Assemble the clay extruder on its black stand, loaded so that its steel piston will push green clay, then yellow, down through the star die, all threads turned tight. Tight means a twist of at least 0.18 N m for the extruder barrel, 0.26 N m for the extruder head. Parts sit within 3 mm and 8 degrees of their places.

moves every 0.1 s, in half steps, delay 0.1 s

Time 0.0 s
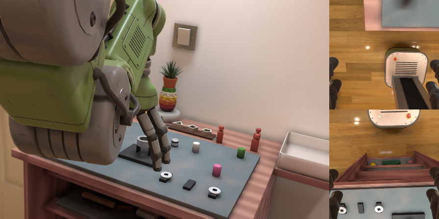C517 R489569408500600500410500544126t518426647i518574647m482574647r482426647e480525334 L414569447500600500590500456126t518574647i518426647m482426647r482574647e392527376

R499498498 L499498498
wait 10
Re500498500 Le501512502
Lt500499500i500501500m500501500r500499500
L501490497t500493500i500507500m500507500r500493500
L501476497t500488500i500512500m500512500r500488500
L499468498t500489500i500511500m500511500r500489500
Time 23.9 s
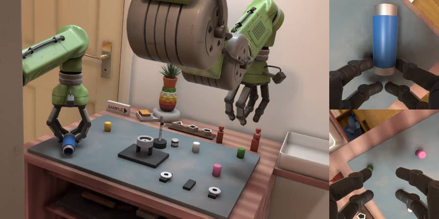C517 R558566470500600500421500438034t518475647i518525647m482525647r482475647e523520403 L443594479500600500402500478026t518521647i518479646m482491642r482509642e413540408

L500470496
L501462493
L501458490
L502460483
L504464477
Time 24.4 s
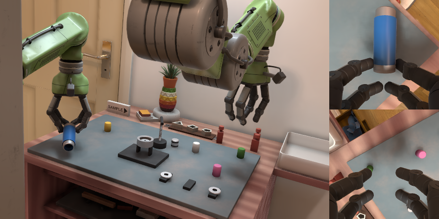C517 R558566470500600500421500438034t518475647i518525647m482525647r482475647e523520403 L444585477500600500402500478026t518521647i518479646m482491642r482509642e413538407

L505472468
L508478461
L509486458
L507494459
L506498465
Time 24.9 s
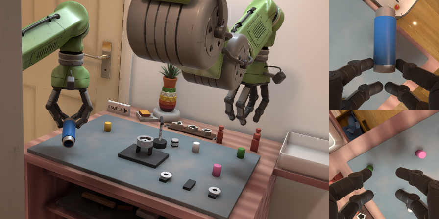C517 R558566470500600500421500438034t518475647i518525647m482525647r482475647e523520403 L446580468500600500402500478026t518521647i518479646m482491642r482509642e410535401

L504502475
L502502483
L502502487
hold
hold
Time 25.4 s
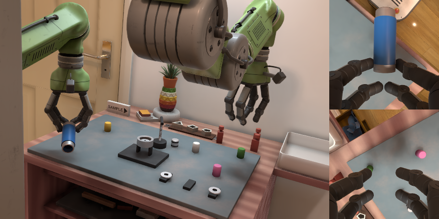C517 R558566470500600500421500438034t518475647i518525647m482525647r482475647e523520403 L447581464500600500402500478026t518521647i518479646m482491642r482509642e409535399

hold
L501492497515502503500
L503486496531502503500
L504484498539504504500
L505484502540504506500
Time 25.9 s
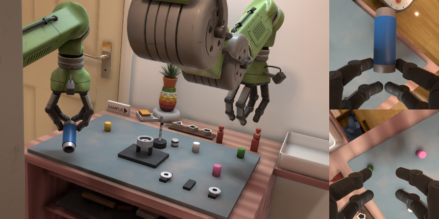C517 R558566470500600500421500438034t518475647i518525647m482525647r482475647e523520403 L448579464498598517402502479026t518521647i518479646m482491642r482509642e404537393

L509484509540504506500
L511488512538504507500
L514492517538504507500
L516494521540504506500
L518496524540506506500
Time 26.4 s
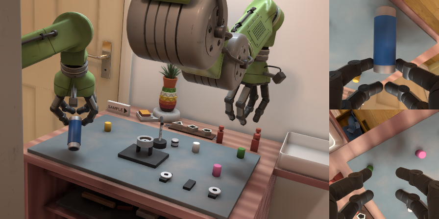C517 R558566470500600500421500438034t518475647i518525647m482525647r482475647e523520403 L451576469494586550401502484026t518521647i518479646m482491642r482509642e396539391

L517496527539506504500
L516498525539504504500
L517498523540504506500
L515500519540504506500
L512500518540504506500
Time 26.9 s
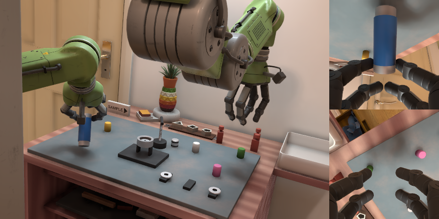C517 R558566470500600500421500438034t518475647i518525647m482525647r482475647e523520403 L456575477492564577401502489026t518521647i518479646m482491642r482509642e392541392

L509500513540504506500
L509502509540504506500
L507506505540504506500
L505510502537506505500
L503510501524504503500
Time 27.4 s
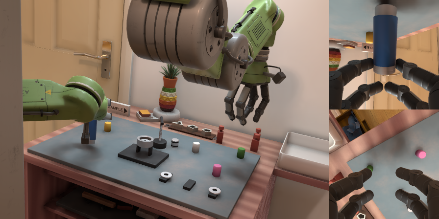C517 R558566470500600500421500438034t518475647i518525647m482525647r482475647e523520403 L458575480493533594400500493026t518521647i518479646m482491642r482509642e391543395

L500510500
L500508500
L499506498
hold
L497502499
hold
